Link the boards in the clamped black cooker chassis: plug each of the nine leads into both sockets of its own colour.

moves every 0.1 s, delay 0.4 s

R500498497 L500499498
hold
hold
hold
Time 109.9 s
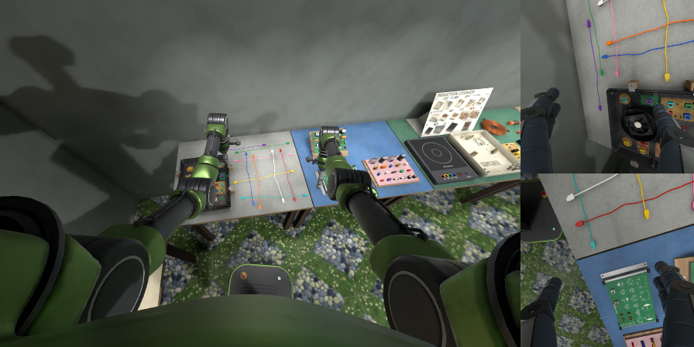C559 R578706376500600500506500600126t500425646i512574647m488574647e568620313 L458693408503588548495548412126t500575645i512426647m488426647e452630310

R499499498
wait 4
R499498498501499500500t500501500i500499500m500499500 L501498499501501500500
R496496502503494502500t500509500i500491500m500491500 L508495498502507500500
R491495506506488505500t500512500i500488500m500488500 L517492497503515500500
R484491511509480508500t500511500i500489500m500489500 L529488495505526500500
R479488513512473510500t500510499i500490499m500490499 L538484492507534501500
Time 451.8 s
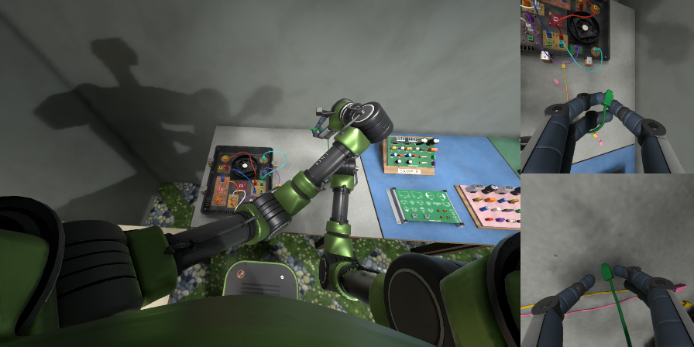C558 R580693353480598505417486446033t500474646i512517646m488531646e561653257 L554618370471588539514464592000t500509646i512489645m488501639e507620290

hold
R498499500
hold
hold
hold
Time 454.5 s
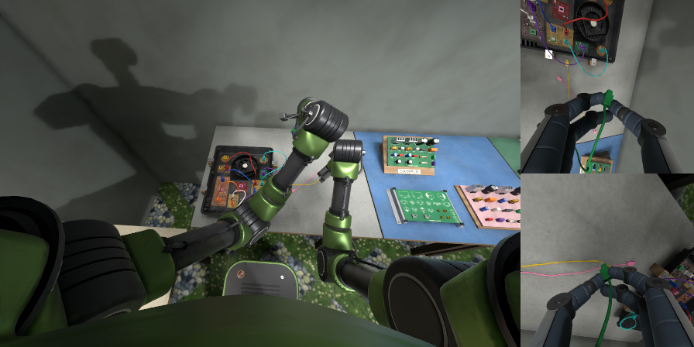C558 R567662348475597504422483440000t500489646i512509643m488497637e560652263 L533616366497592539497461592000t500509646i512489645m488501639e492634288

R428503472509492514500 L447510490488493479500
R429516476509492514500 L448512491487492481500
R434533481508493513500 L450515491486492482500
R441547487507494512500 L451517491486491484500
R449559493505496509500 L451519491485491486500
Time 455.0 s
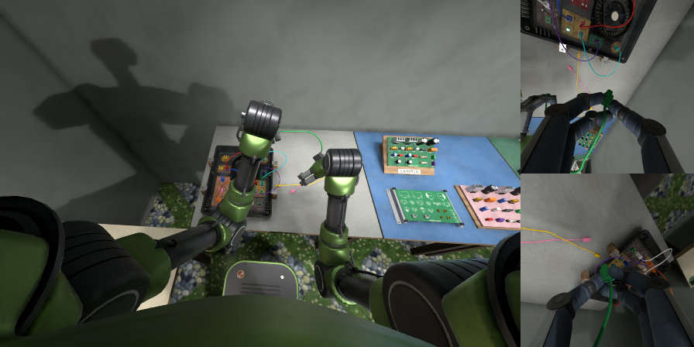C558 R540648336456589513435478428000t500489646i512509643m488497637e557654253 L512618363528591530477476594000t500509646i512489645m488501639e474642288

R457563497504497505500 L452521492486490488500
R468556499 L456520492489491491500
R479544499 L462518493492493495500
R488531499 L470514493495496498500
R492521499500500501500 L478510495
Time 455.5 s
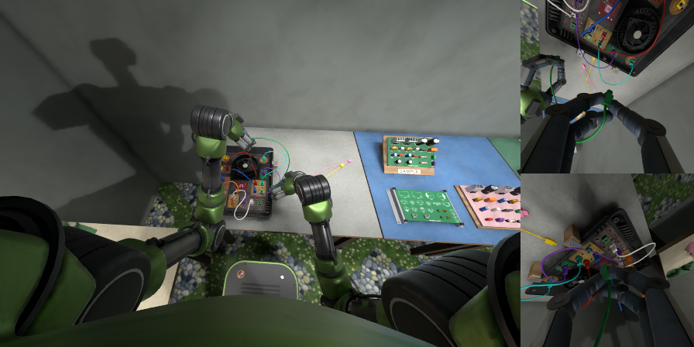C558 R513662330440578517446477419000t500489646i512509643m488497637e561654233 L491624359549585517462503593000t500509646i512489645m488501639e458646285

R496512500 L487506496
R498506499
hold
hold
hold
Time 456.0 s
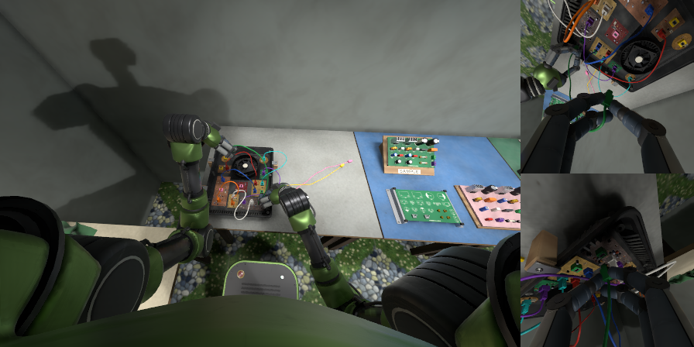C558 R504680329438577518447477418000t500489646i512509643m488497637e564654229 L476631356555583512455517588000t500509646i512489645m488501639e450649280

hold
hold
R501500499 L501499499
hold
hold
R501500499 L501499499
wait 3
R498503500499501497500
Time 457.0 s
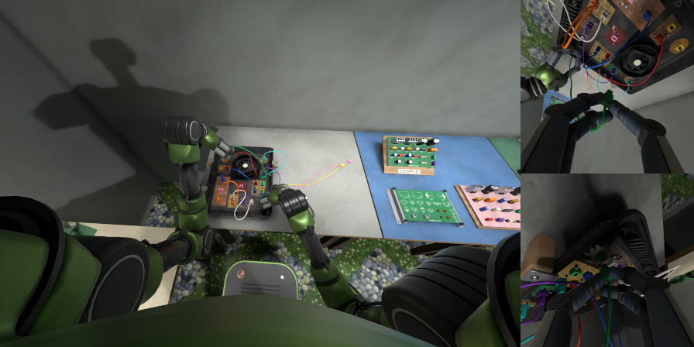C558 R503681329438577518448477418000t500489646i512509643m488497637e564654229 L474632356555583512455517588000t500509646i512489645m488501639e450649279

R496507500498502494500
R495508500498503495500
R496506500499504497500
R497504500500506499500
R498503499500508500500
R499503499500509499500
R500502498500508499500
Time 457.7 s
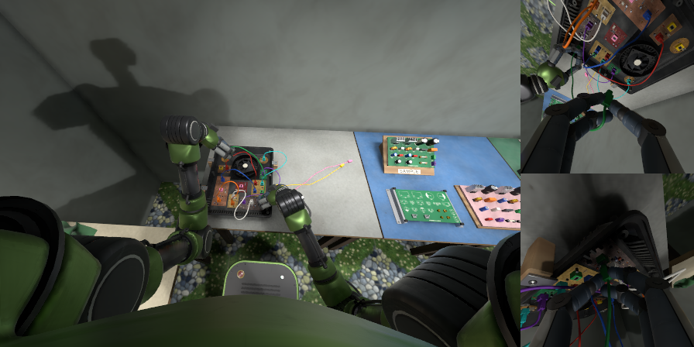C558 R502683330442580517445478420000t500489646i512509643m488497637e564654231 L474632356555583512455517588000t500509646i512489645m488501639e450649279

R500502499500499498500
R500502500500489497500
R500503501500481496500
R500503500500480496500
R500504500500492496500
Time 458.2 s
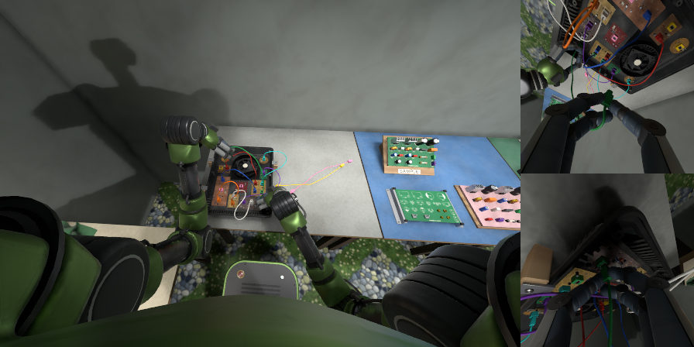C558 R502685330445580523437478425000t500489646i512509643m488497637e565654231 L474632356555583512455517588000t500509646i512489645m488501639e450649279

R500505499500505495500
R500507498500510495500
R500509498500508495500
R501511498499502497500
R501512499499499498500
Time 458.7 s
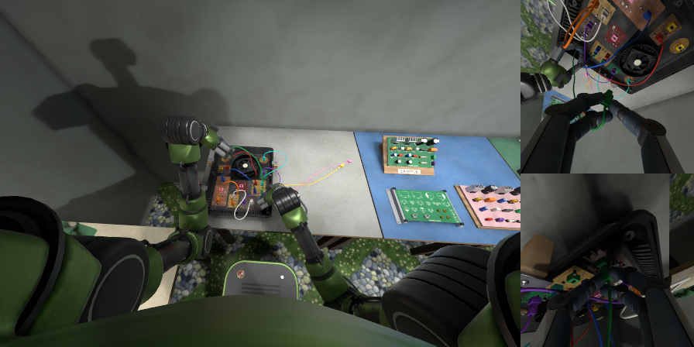C558 R501685330445583513450480416000t500489646i512510643m488497637e563654234 L474632356555583512455517588000t500509646i512489645m488501639e450649279

R502513498499498499500
R501512498
R501512498
R501511498
R501506498
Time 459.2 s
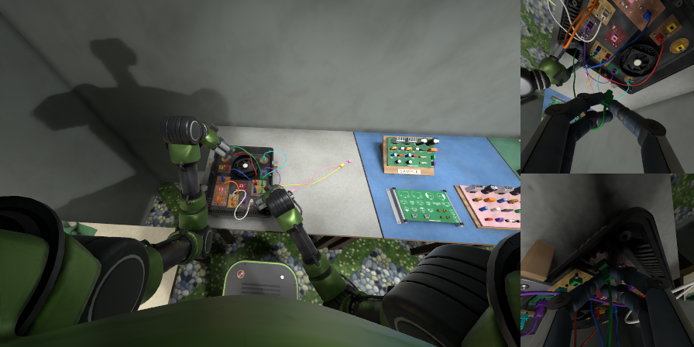C558 R501686330451585518442484420000t500490646i512510643m488497637e563654235 L475632356555583512455517588000t500509646i512489645m488501639e450649279

R501501498m500496499
R501500498m500495498
Rm500496499
Rm500497498
hold
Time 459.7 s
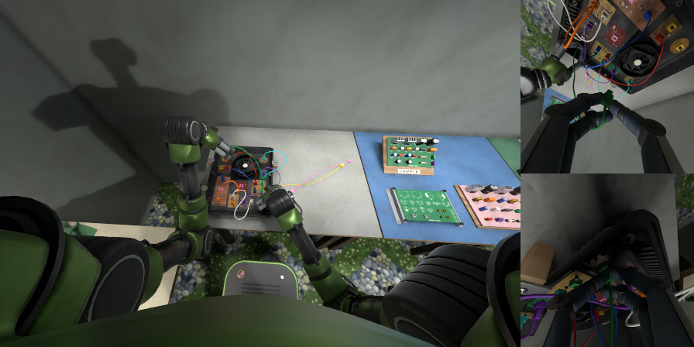C558 R501688331451585517443484419000t500490646i512510642m488497637e563654235 L474632356555583512455517588000t500509646i512489645m488501639e450649280

Rm500498498
hold
R501500498
R501499498
R501498498
R501497499
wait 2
Rt500503497i500494496m500508507
Rt500484498i500511498m500521509
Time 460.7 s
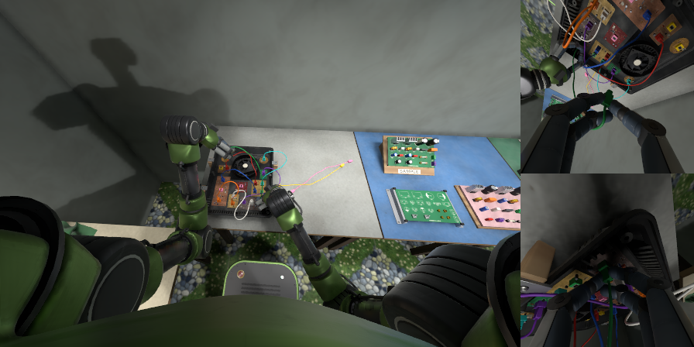C558 R501687330451586517443483420000t500490646i512510642m488497637e563654234 L474632356555583512455517588000t500509646i512489645m488501639e450649279

Rt500487496
R501498499t500488496i500510497m500518504
Rt500493500i500506502m500517502
Rt500500502i500499504m500515501
Rt500503503i500494503
Ri500495503m500507500
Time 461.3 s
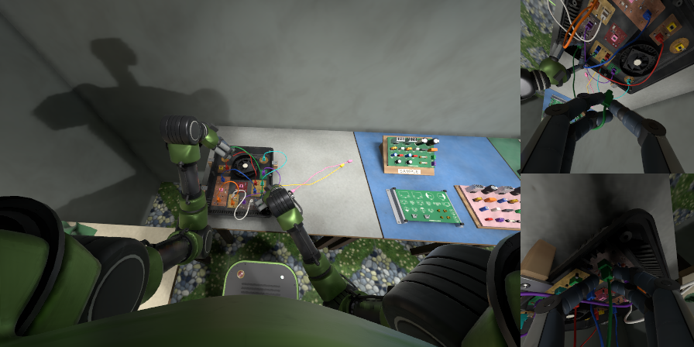C558 R502686330451586517443483419020t500478644i512518641m488514645e563654234 L474632356555583512455517588000t500509646i512489645m488501639e450649279

Rt500503501i500497503
Rm500501500
hold
hold
R508488498
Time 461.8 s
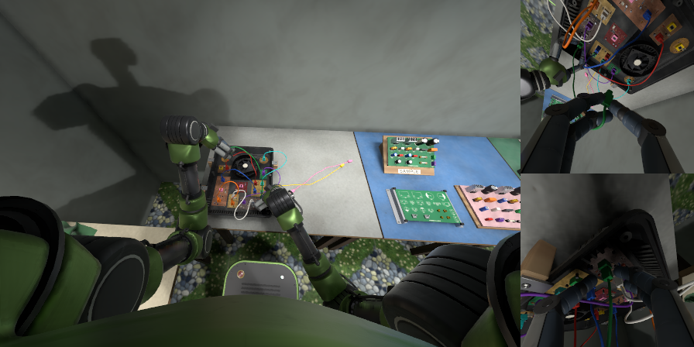C558 R502686330451586517443483419028t500478645i512517644m488531647e563654234 L474632356555583512455517588000t500509646i512489645m488501639e450649279

R517475498 L502500498
R527456497499501498500 L514501494
R533444497498503496500 L529502488
R536435498497505494500 L546504482500499499500
R538433499495506492500 L556507477
R543436502494507490500 L560515476500499498500
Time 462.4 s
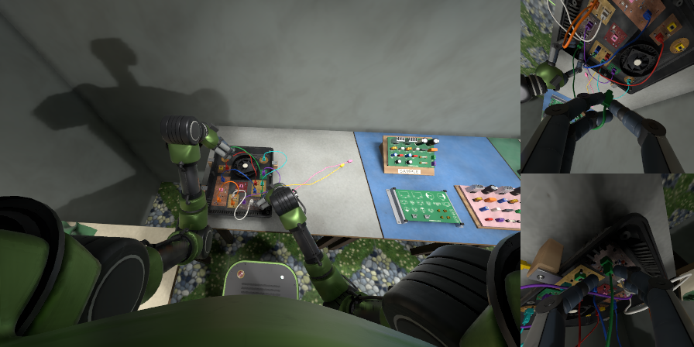C558 R504683330451586517443483419028t500479646i512517647m488531647e563654234 L475632356555583512455517588000t500509646i512489645m488501639e450649279

R549442507494507489500 L557524476
R556453513494508489500 L545540481500499498500
R562464519494508489500 L531553486500499498500
R567476524494509489500 L515563491500499498500
R570486528494508489500 L503568495500499498500
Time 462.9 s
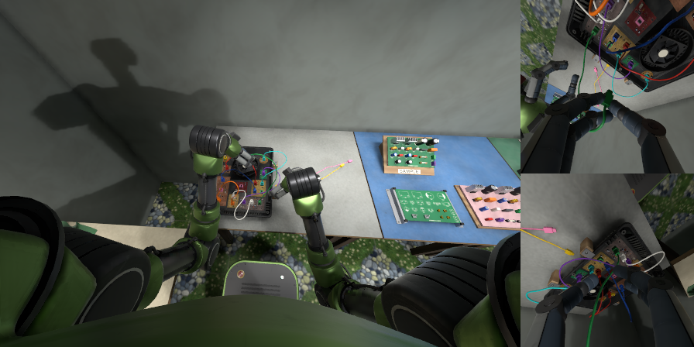C558 R521655330462591515435485425028t500479646i512517647m488531647e558655243 L495636348555582513454517587000t500509646i512489645m488501639e455651273

R571492530494508489500 L495568498
R570496530495507491500 L490565499
R566497528496505493500 L491554499
R559498525498504495500 L494541499
R548498520499502496500 L497528499
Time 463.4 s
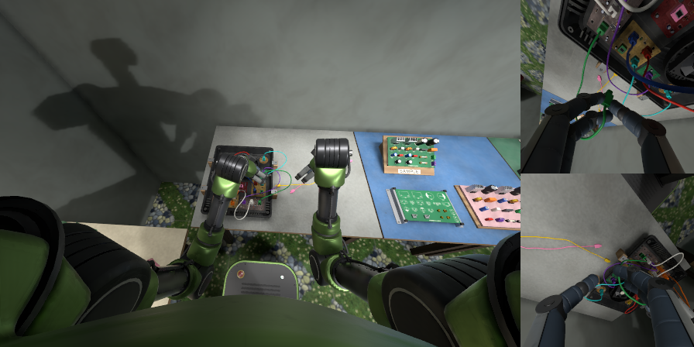C558 R545644338476596511426489433028t500479646i512517647m488531647e555652263 L505657344557581513453519586000t500509646i512489645m488501639e452654255

R535499515 L498519499
R521499508 L499510499
R509499503
hold
hold
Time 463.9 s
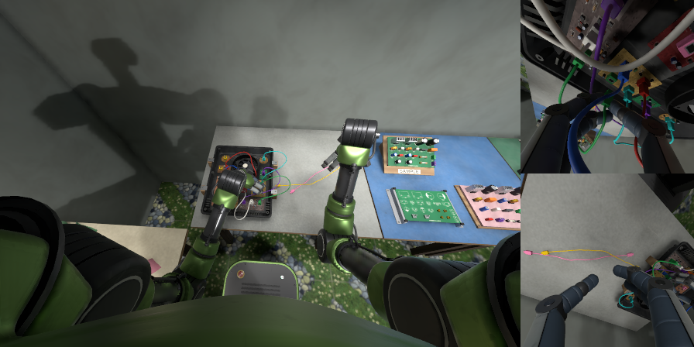C558 R573642350485599507421493439028t500479646i512517647m488531647e561648275 L502679344558581513453519586000t500509646i512489645m488501639e447655245

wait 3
R499499500
hold
R499499499
hold
hold
L501504499
L502508499
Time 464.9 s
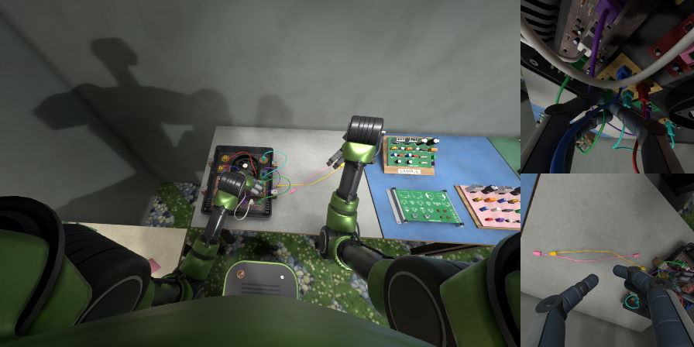C558 R577642352486599507421494439028t500479646i512517647m488531647e563648277 L502681344557581514453519586000t500509646i512489645m488501639e447655244

L503509499500502499500
L503507499500504499500
L502505499500506500500
L502503499500508500500
L501503500500509500500
L500503500500508500500
